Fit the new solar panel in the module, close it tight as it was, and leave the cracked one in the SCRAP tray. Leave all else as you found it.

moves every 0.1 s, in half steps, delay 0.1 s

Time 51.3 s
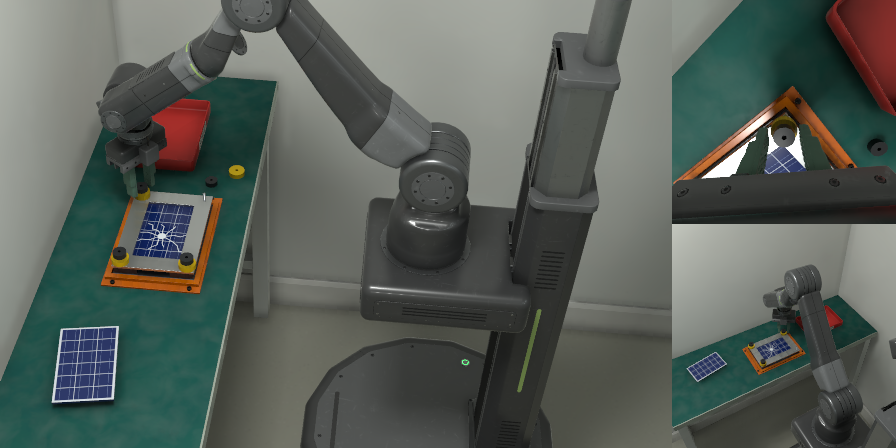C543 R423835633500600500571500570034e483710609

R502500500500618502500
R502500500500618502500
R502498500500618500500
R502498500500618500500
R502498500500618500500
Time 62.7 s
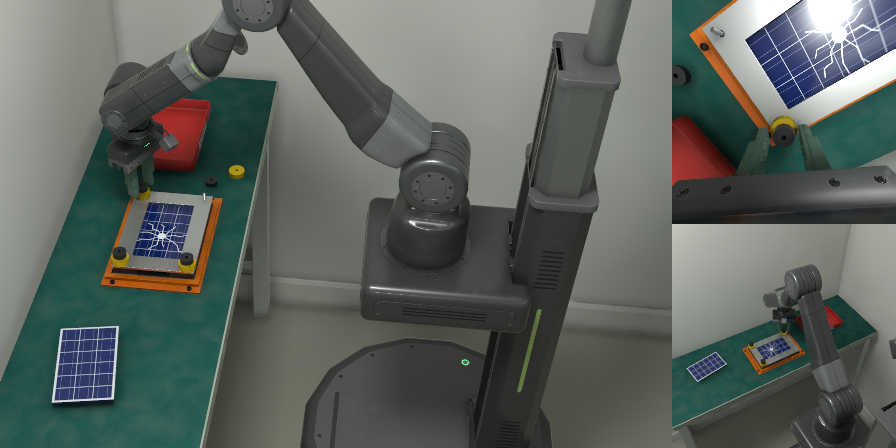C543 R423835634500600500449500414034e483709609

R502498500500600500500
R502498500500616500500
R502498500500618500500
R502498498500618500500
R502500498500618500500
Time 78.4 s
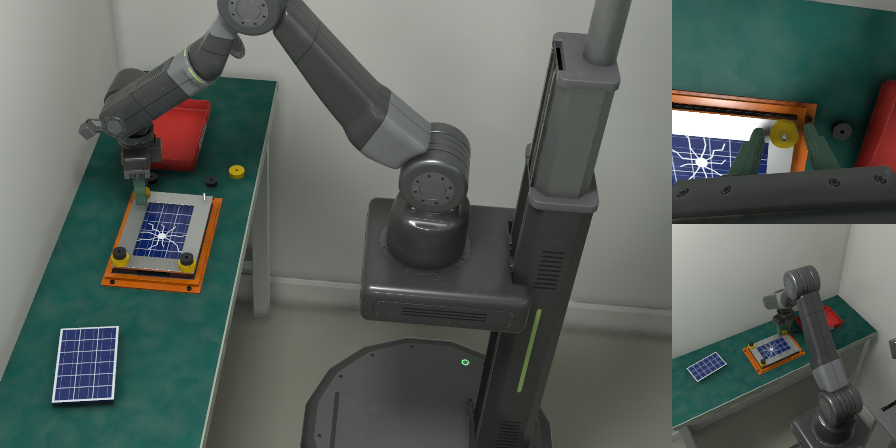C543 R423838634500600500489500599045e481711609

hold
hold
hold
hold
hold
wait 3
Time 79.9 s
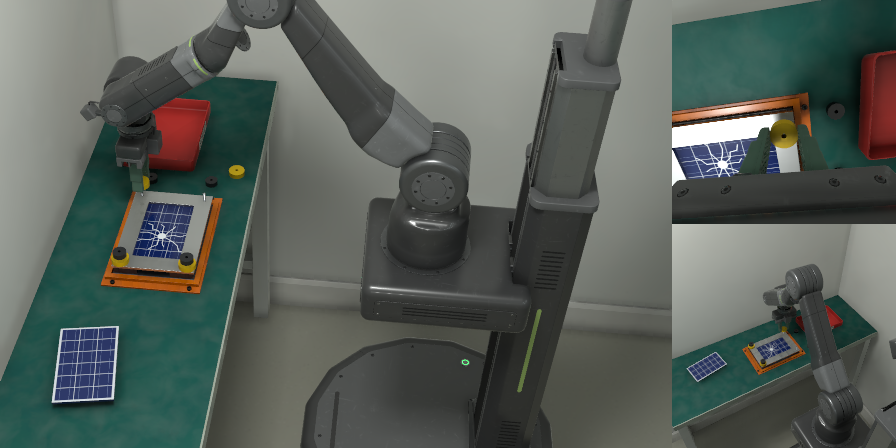C543 R423831634500600500520500598030e485708608

R540496542500586500500
R559514561500586500500
R569530569500582500500
R557552557500562500500
R536566538500540500500
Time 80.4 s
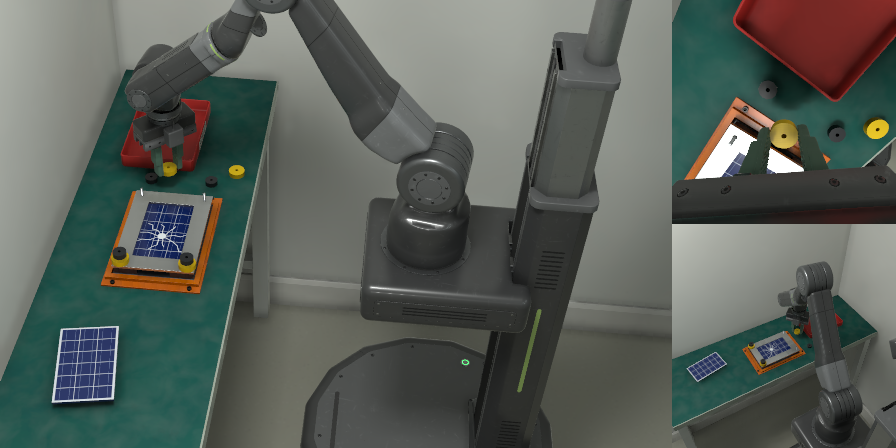C543 R436834648500600500584500555030e489705615

R518556518500520500500
R508536506
R502518500
R500506498502500500516
hold
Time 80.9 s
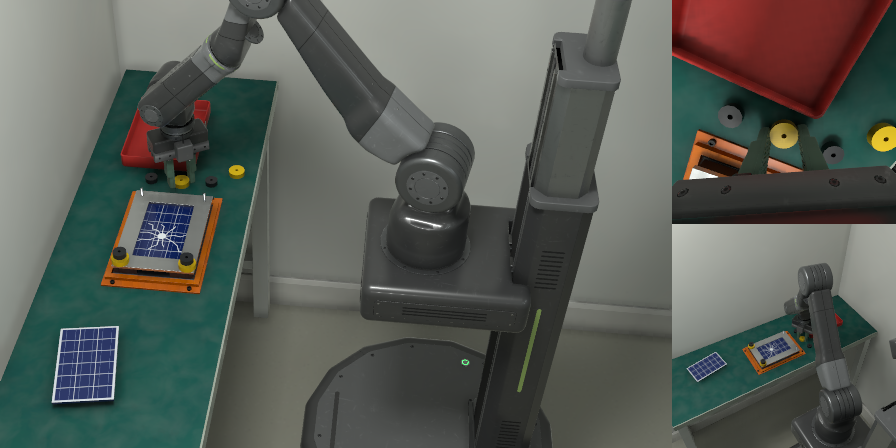C543 R440845652500600500590500543030e484711621

hold
hold
hold
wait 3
R502476500
R502452498498500502492
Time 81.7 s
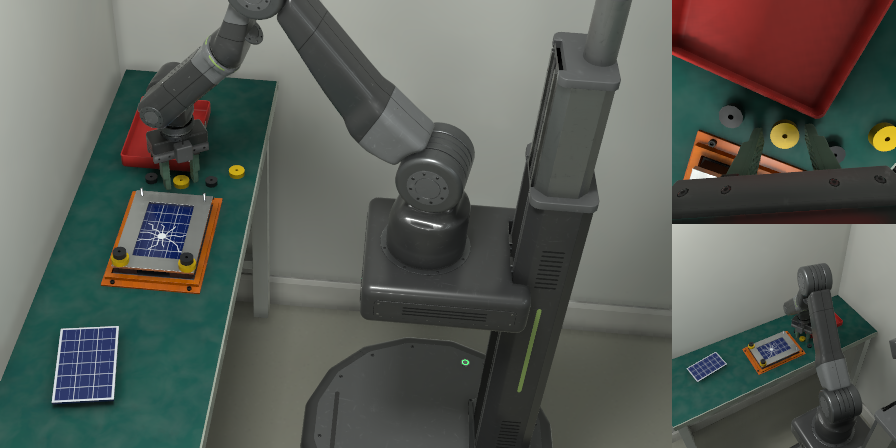C543 R440846651501600501590499543046e484711621

R502430494
R498424486500502500500
R490442462500508500500
R481470436500514500500
R473490414500522498500
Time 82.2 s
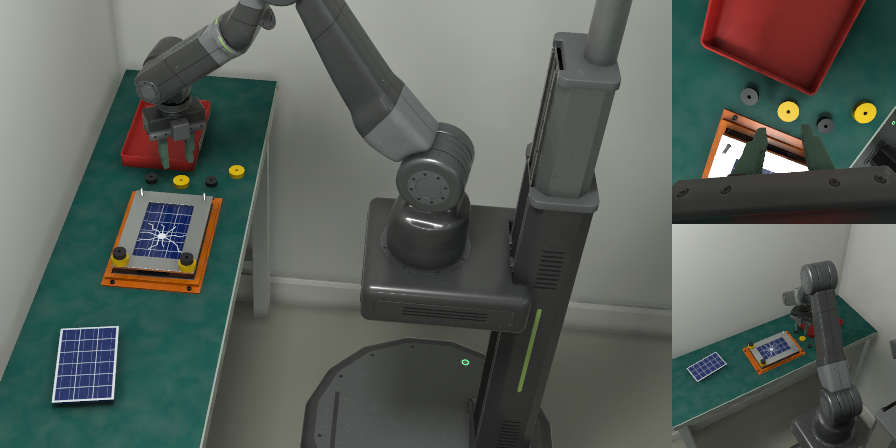C543 R438830648499600500591501541038e492702616

R469496402500528500500
R469498398500534500500
R471498396500540500500
R469500396498542500500
R469500398498542502500
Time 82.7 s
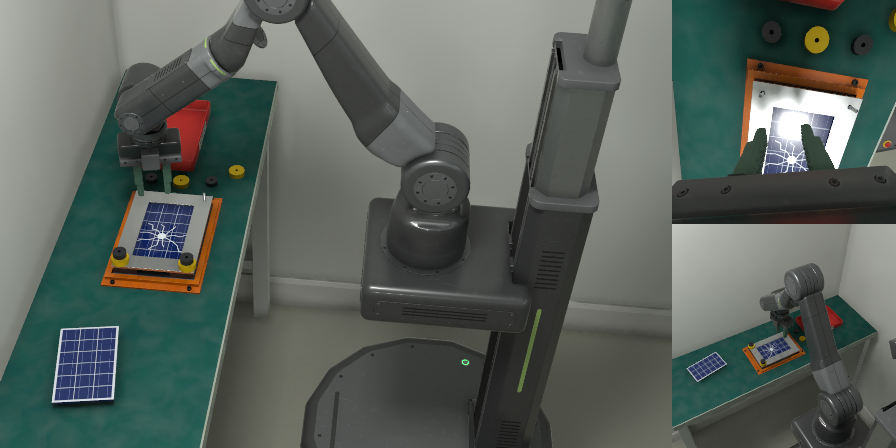C543 R430828622500600501599500513038e490702602

R469500398500542502500
R469498400500540500500
R471498410498538500500
R479500428498538500500
R488510456500532502500
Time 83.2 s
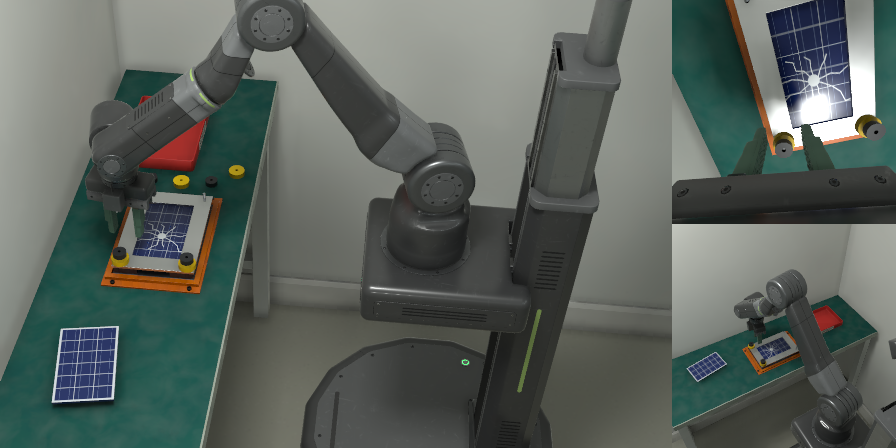C543 R421828594500600500597500475038e488705587

R496518480500524502500
R500526494498516500500
R502528500498510500500
R502518502
R502506502500502500462
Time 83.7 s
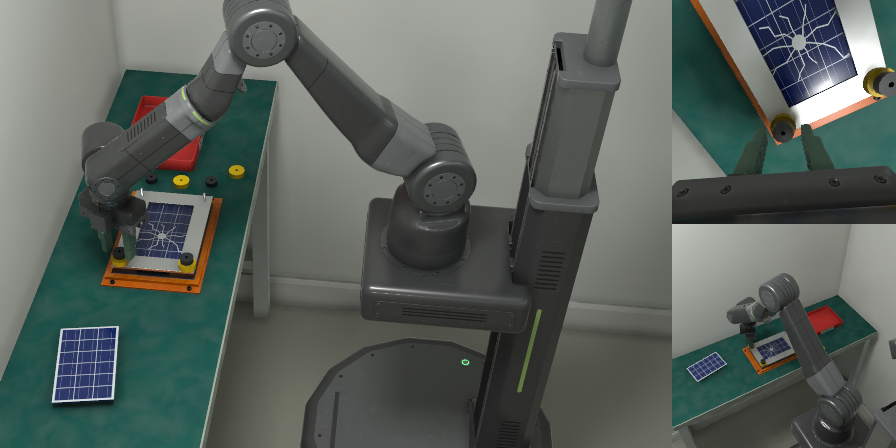C543 R420834588500600500589500455038e484709584

R502502502500500500500
hold
hold
hold
hold
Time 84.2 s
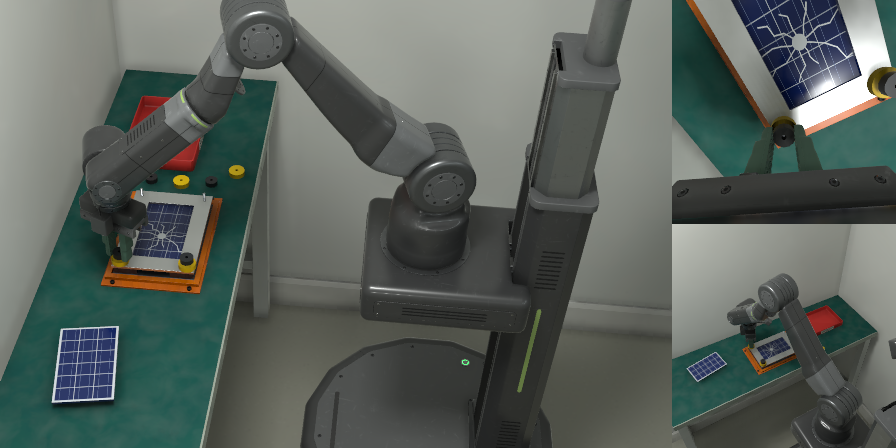C543 R420835588500600500589500455022e483709584

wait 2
R502498500500450500500
R502498500500400500500
R502498500500382500500
R502498500500382500500
R502498500500382500500
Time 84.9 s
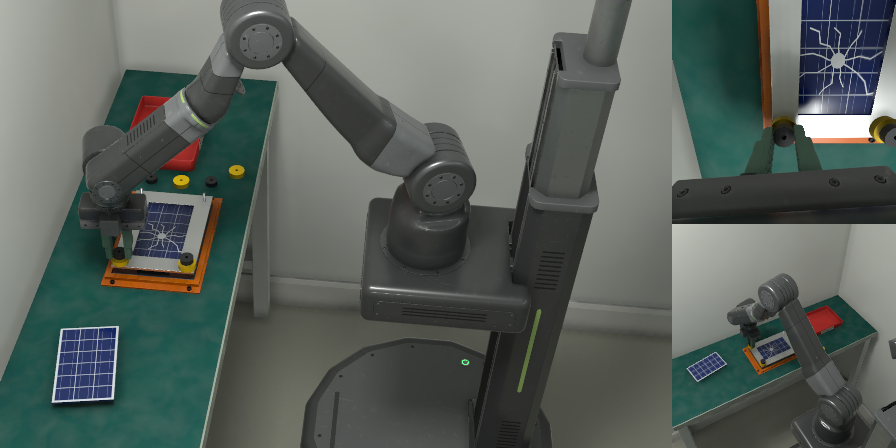C543 R420835588500600500599500512022e483709584

R502498500500382500500
R502498500500382500500
R502498500500382500500
R502498500500382500500
R502498500500382500500
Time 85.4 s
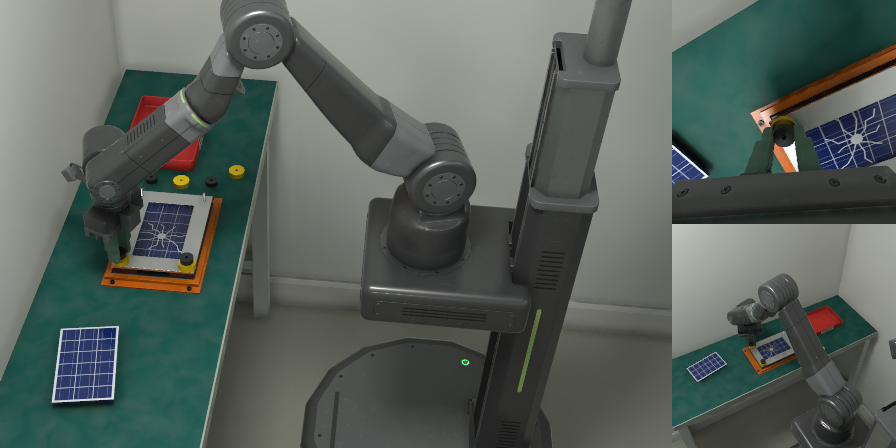C543 R420835588500600500532500595022e483709584

R502498500500382500500
R502498500500380500500
R502498500500380500500
R502498500500382500500
R502498500500382500500
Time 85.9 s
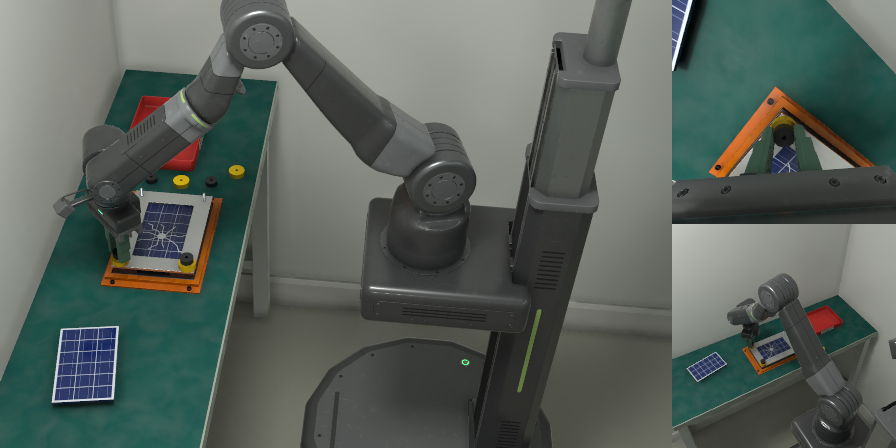C543 R420835588500600500428500570022e483709584

R502498500500382500500
R502498498500382500500
R502498498500382500500
R502498498500382500500
R502498500500382500500
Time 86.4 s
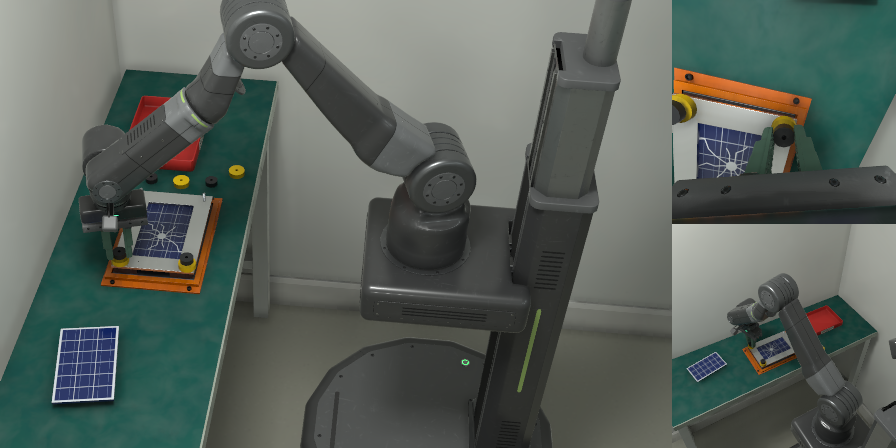C543 R420835588500600500406500466022e483709584

R502498500500382500500
R502498500500388500512
R504498500500426500500
R504498500500468500500
hold
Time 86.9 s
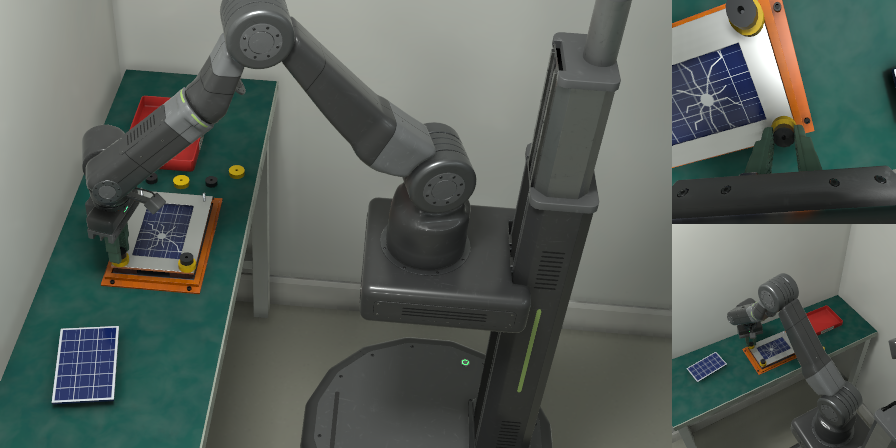C543 R419835588500600500476500403022e484709584

hold
hold
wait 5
R500498502
hold
hold
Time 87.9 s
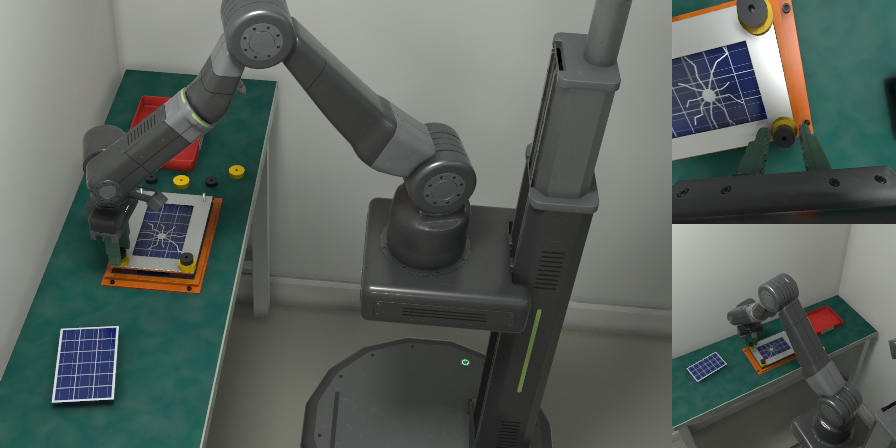C543 R420835588500600500480500402034e484709584

hold
R502500502500550500500
R502500502500600500500
R502498500500616500500
R502498500500618500500
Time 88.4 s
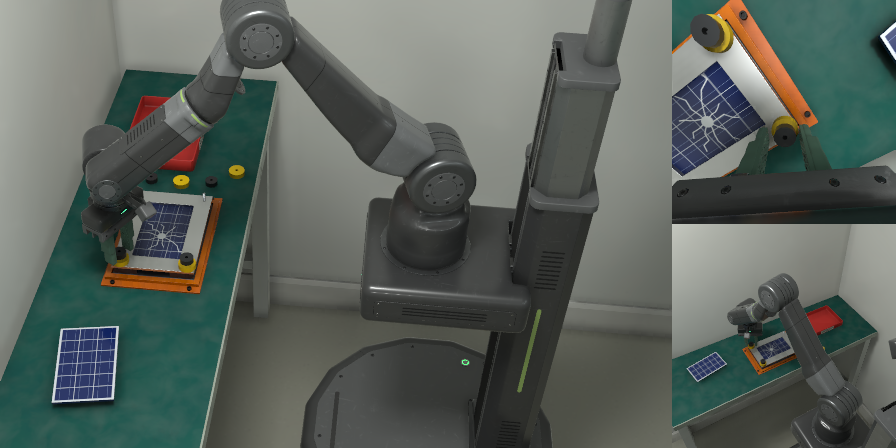C543 R420835588500600500437500423034e483709584

R502498500500618500500
R502498500500618500500
R502498500500618500500
R502498500500618500500
R502498502500618500500
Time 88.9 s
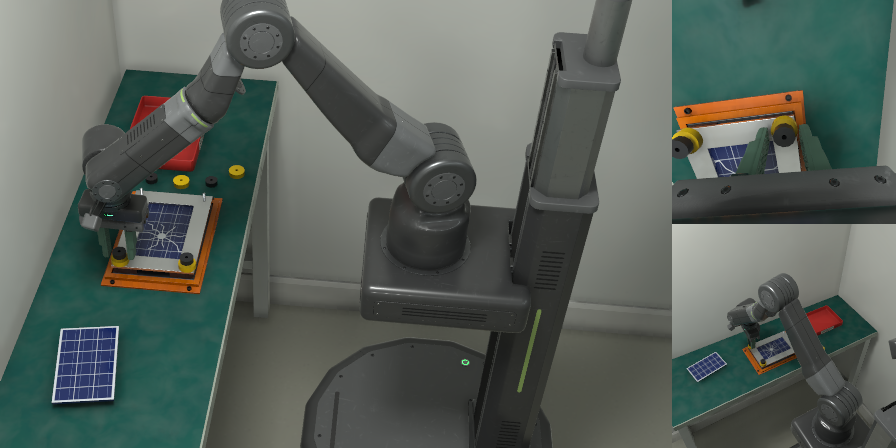C543 R420835588500600500403500523034e484709584

R502498502500618500500
R502500500500618500500
R502500500500618500500
R502498500500618500500
R502498500500620500500
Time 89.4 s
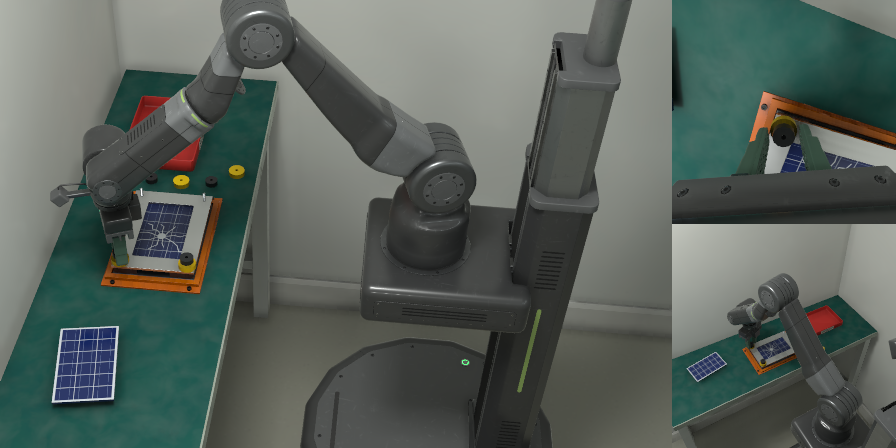C543 R420835588500600500479500598034e484709584

R502498500500620500500
R500498500500618500500
R500498502500618500500
R502500502500618500500
R502500500500618502500
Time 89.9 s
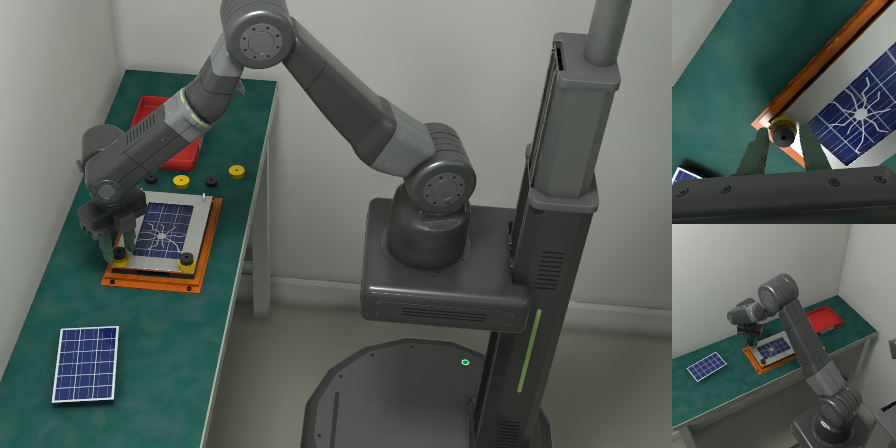C543 R420835588501600500579500561034e483709584

R502498500500618502500
R502498500500618500500
R502498500500618500500
R502498500500618500500
R502498502500612500483
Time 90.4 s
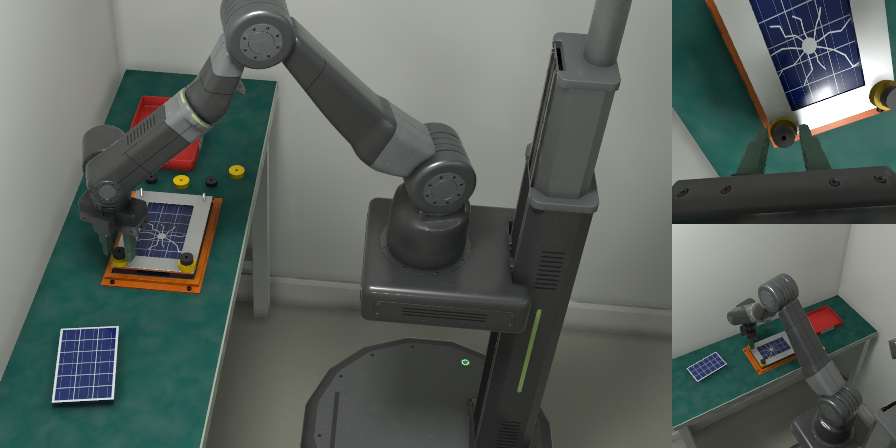C543 R420835588500600500589500455034e483709584

R502498502500580500500
R502500500500544502500
R502498500500518502500
hold
hold
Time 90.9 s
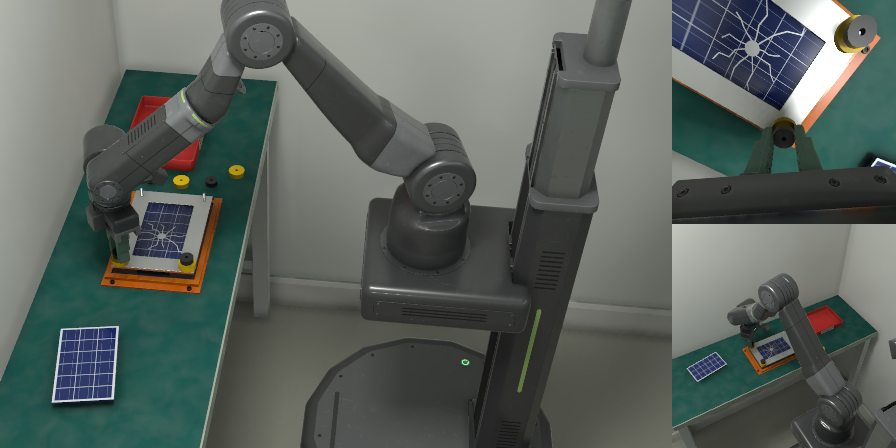C543 R420835588500600500555500416023e484709584

R502498500500500500500
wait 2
R502498500500450500500
R502498500500400500500
R502498500500384500500
R502498500500382500500
R502498500500382500500
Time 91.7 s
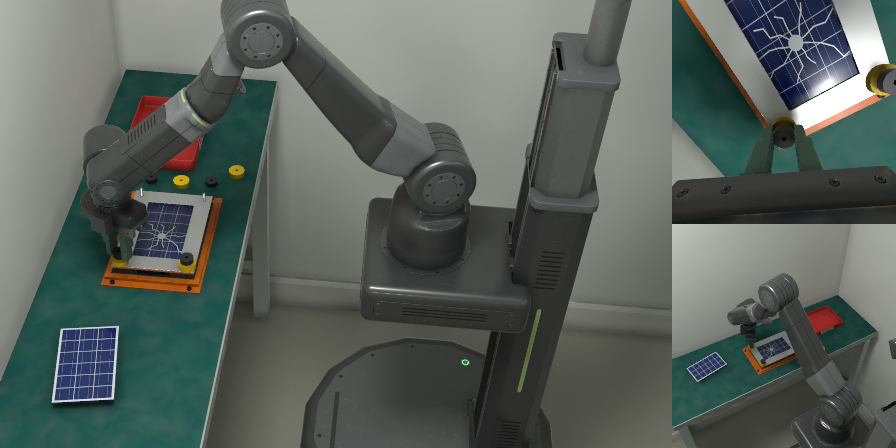C543 R420835588500600500592500461022e484709584

R502498500500382500500
R502498500500382500500
R504498500500382500500
R504498500500382500500
R504498500500380500500
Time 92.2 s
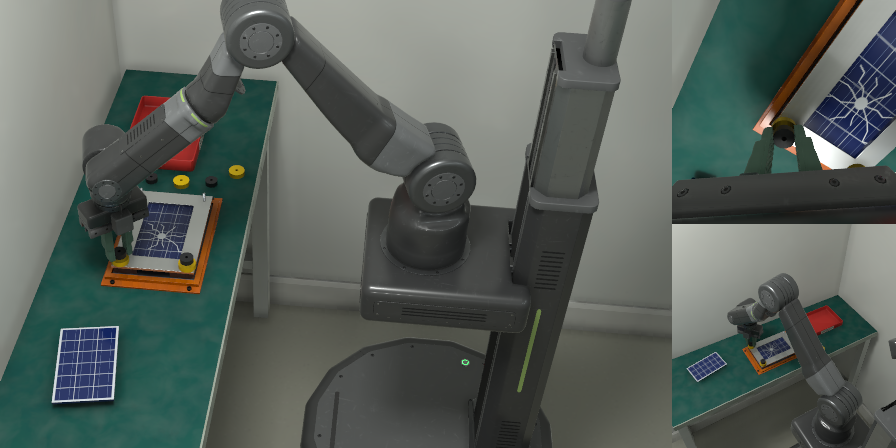C543 R419835588500600500575500566022e484709584

R504498500500380500500
R504498500500382500500
R504498502500382500500
R504498502500382500500
R504498502500382500500
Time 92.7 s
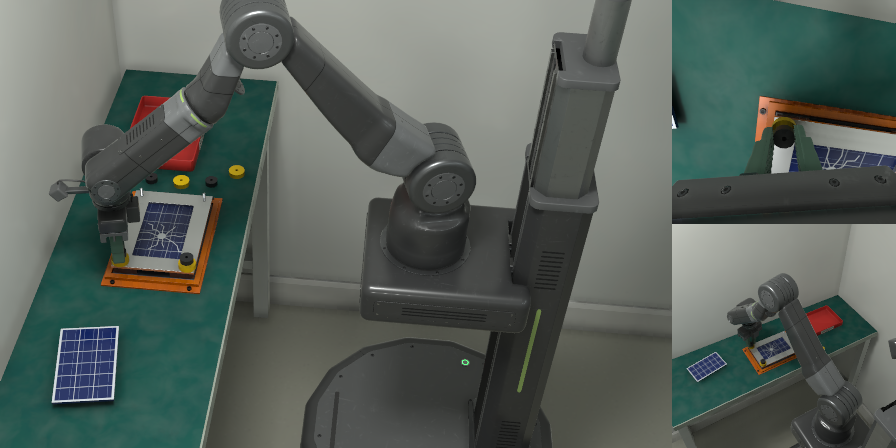C543 R419835588500600500472500596022e483709584

R504498502500382500500
R504498502500382500500
R504498502500382500500
R504498502500380500500
R502498502500380500500
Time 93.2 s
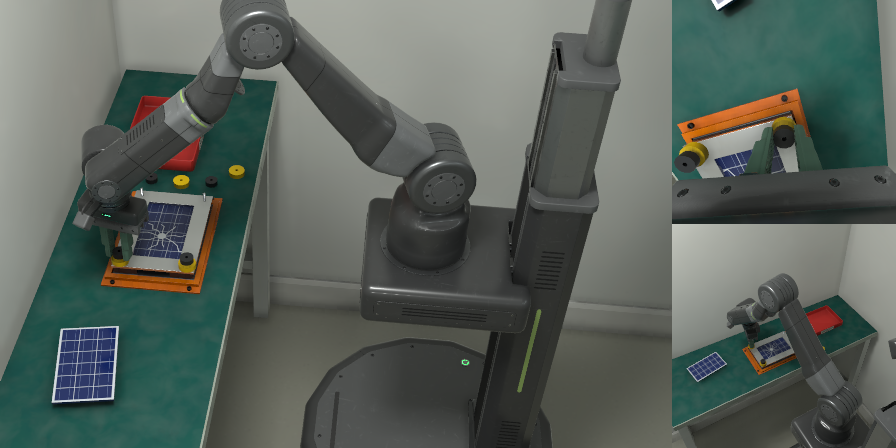C543 R420835588500600500401500517022e483709584

R502498502500382500500
R502498502500382500500
R502498502500382500500
R502498502500388500512
R502498502500420500500
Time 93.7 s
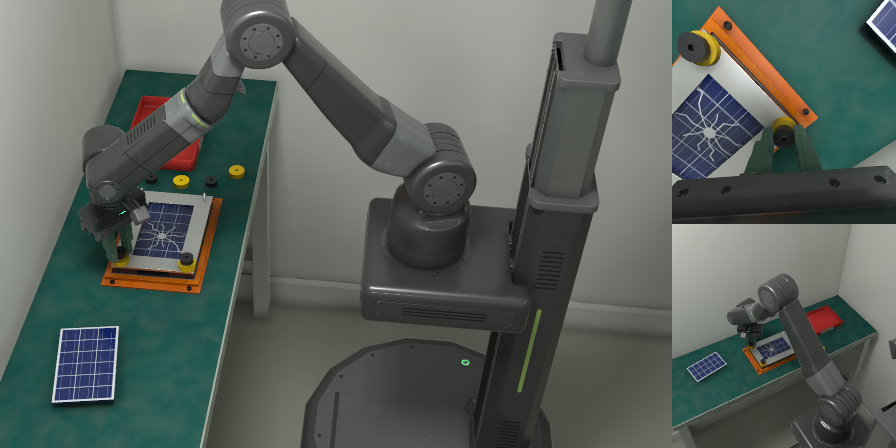C543 R420835588500600500442500418022e484709584

R502498502500456500500
R502498502500482500500
hold
hold
hold
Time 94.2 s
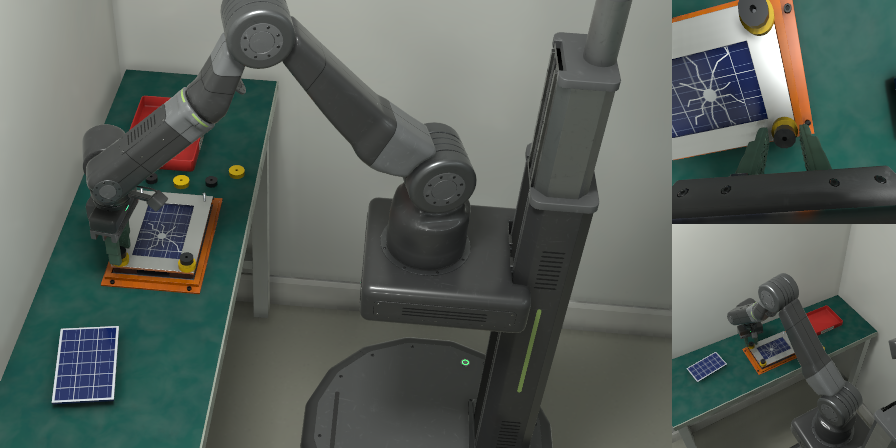C543 R420835588500600500479500402034e484709584

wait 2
R500498500500548500500
R500498500498598502500
R502498500500616502500
R502498500500618500500
R502498500500620500500
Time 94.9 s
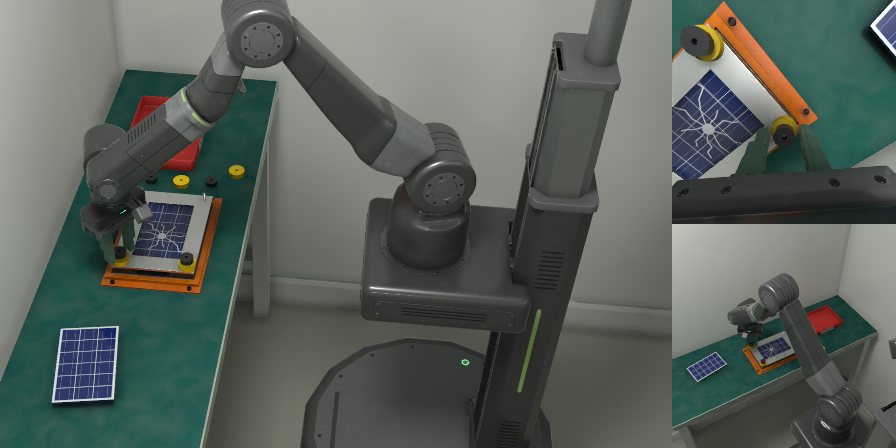C543 R420835588500600500429500430034e484709584

R502500502500620500500
R502498500500618500500
R502498500500618500500
R502498500500618500500
R502500502500618500500
